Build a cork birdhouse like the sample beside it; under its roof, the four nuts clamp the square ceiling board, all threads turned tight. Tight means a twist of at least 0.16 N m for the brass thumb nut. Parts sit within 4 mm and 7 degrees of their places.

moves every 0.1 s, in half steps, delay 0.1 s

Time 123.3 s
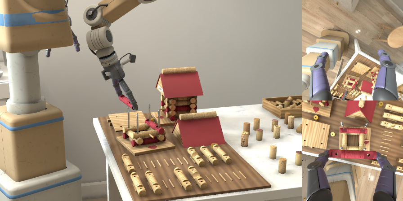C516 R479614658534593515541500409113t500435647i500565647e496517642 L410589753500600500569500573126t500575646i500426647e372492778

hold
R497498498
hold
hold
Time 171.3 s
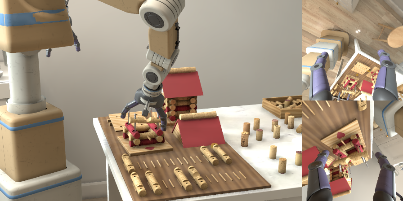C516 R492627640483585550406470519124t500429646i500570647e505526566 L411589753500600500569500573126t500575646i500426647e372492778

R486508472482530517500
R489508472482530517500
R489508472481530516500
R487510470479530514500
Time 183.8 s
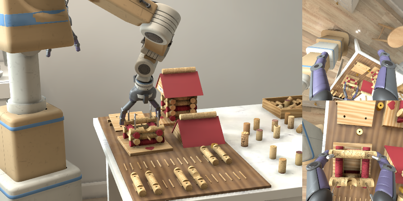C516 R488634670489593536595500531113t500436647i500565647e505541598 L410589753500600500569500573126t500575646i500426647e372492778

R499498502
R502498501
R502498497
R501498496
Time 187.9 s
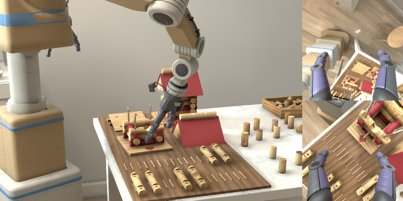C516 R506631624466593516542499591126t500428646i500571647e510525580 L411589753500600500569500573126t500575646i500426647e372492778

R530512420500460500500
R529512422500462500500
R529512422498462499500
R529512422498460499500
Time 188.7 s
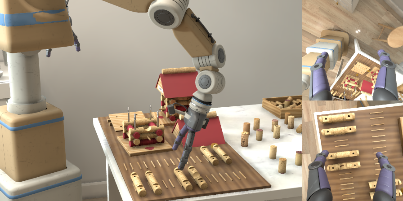C516 R520637590463593495487500599126t500428646i500571647e509530585 L411589753500600500569500573126t500575646i500426647e372492778

R506514475500484500500
R500506490
hold
hold
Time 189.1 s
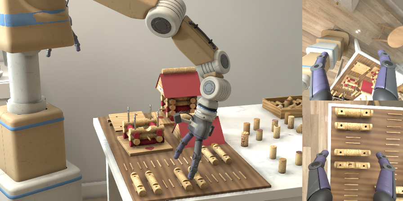C516 R522640585463592492477499597126t500428646i500571647e508533587 L411589753500600500569500573126t500575646i500426647e372492778

hold
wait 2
R494496501
hold
hold
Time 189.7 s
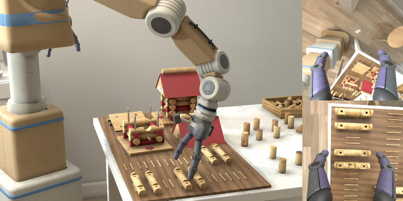C516 R521640585463593492477500597126t500428646i500571647e508533587 L411589753500600500569500573126t500575646i500426647e372492778

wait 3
R497510500
R497526500
R496532499498500499500
R497532498
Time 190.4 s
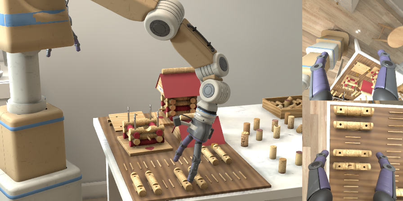C516 R521644585463592492477500597126t500428646i500571647e506539591 L411589753500600500569500573126t500575646i500426647e372492778

R497528498
R497520500
R497510500
hold
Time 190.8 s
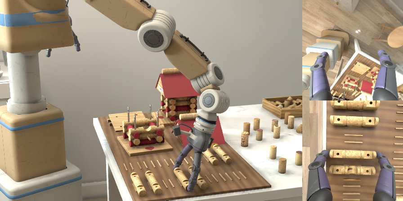C516 R521649585463592491477500597126t500428646i500571647e501546596 L410589753500600500569500573126t500575646i500426647e372492778

hold
hold
Rt500505500i500496500
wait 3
Rt500511503i500481504
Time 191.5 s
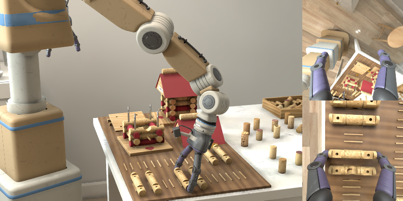C516 R521650585463593491477500597118t500433646i500568647e501546596 L410589753500600500569500573126t500575646i500426647e372492778

Rt500525504i500459503
Rt500537502i500442497
Rt500537501i500444497
R494484501t500538501i500444496
R492462504
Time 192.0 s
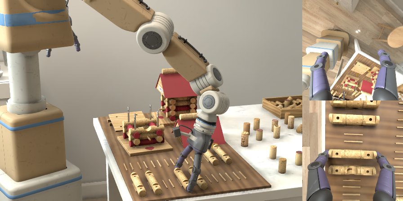C516 R521650585463593491477500597113t500435647i500565648e502545595 L410589753500600500569500573126t500575646i500426647e372492778

R481448526i500443496
R466444562502498501500
R457446588502496501500
R451452596499496502500
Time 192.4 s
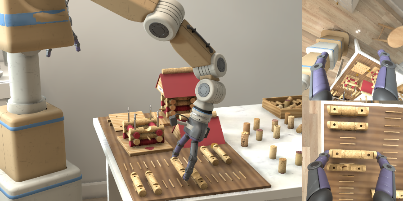C516 R517640594464593491476500597113t500435647i500565648e509532586 L411589753500600500569500573126t500575646i500426647e372492778

R448456596
R450456597502498501500
R451456596502496501500
R452456594
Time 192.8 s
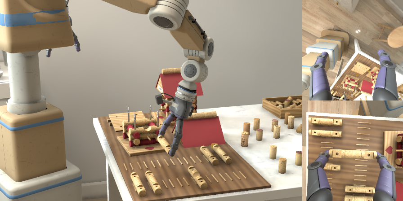C516 R508631614464593490474500597113t500435647i500565648e510528590 L411589753500600500569500573126t500575646i500426647e372492778

R451456596
R452458594500498500500e504482565
R453458593500496500500e503476577
R452456594e496478579
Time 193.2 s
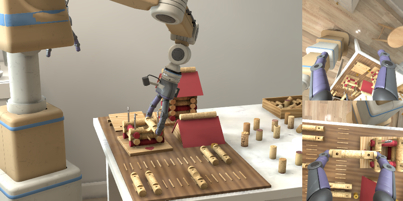C516 R498622635465593489472500596113t500435647i500565648e511524603 L410589753500600500569500573126t500575646i500426647e372492778

R455458591500498503500e490478580
R454460588e486476582
R465472571502498501500
R475490546
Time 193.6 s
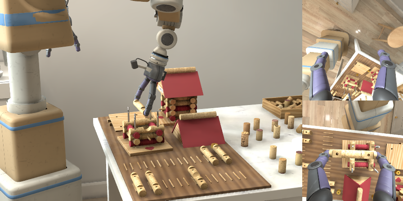C516 R488614655464593489470500595113t500435647i500565648e509520619 L410589753500600500569500573126t500575646i500426647e372492778

R486502525500498500500
hold
hold
hold
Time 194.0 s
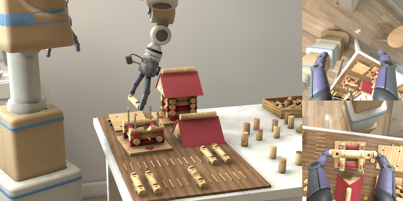C516 R486614660464593488469500595113t500435647i500565648e507521623 L410589753500600500569500573126t500575646i500426647e372492778

hold
hold
hold
R501498496
hold
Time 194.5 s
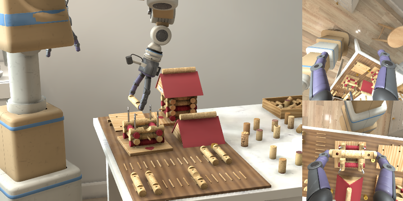C516 R486614660464593488469500595113t500435647i500565648e507521622 L410589753500600500569500573126t500575646i500426647e372492778

R499498494
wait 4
R500498497
hold
hold
hold
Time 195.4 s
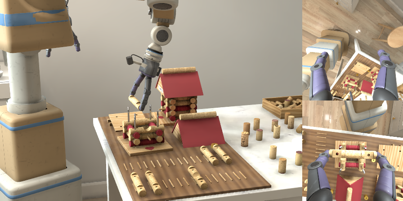C516 R486614660464593488469500595113t500435647i500565648e507521622 L410589753500600500569500573126t500575646i500426647e372492778

R488504493
R477510490
R477514490
R486516492
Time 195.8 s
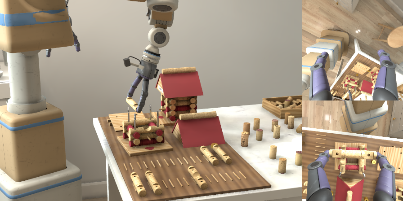C516 R483616658464593488469500595113t500435647i500565648e507523621 L410589753500600500569500573126t500575646i500426647e372492778

R492514494
R495510496
R498508499
R500508497
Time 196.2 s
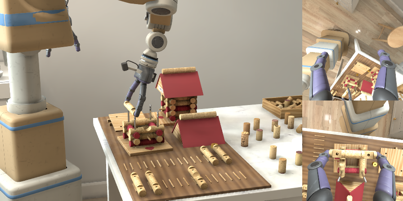C516 R482620658464593488469500595113t500435647i500565648e506525621 L410589753500600500569500573126t500575646i500426647e372492778

R500504497
hold
hold
R500512497
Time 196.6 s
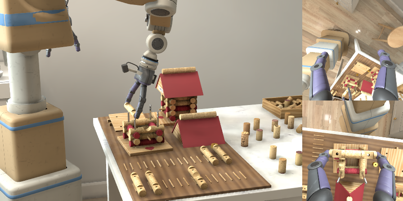C516 R482620658464593488469500595113t500435647i500565648e506525622 L410589753500600500569500573126t500575646i500426647e372492778

R500528497
R497538498
R498538499501500498500
R498536496
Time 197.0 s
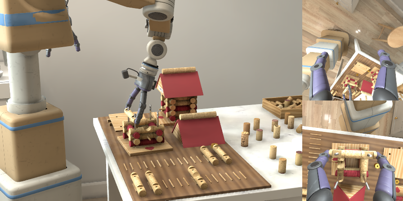C516 R482628658464593488469500595113t500435647i500565648e504530624 L410589753500600500569500573126t500575646i500426647e372492778

R500526497
R498518499
R500512497
hold
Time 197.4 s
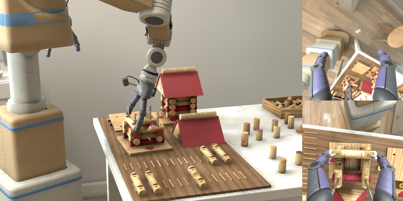C516 R483633658465593489469500595113t500435647i500565648e502533625 L410589753500600500569500573126t500575646i500426647e372492778

hold
Rt500527502i500456500
Rt500509502i500485503
Rt500499500i500501500
Rt500497500i500503500
Rt500497500i500503500
Ri500501501
hold
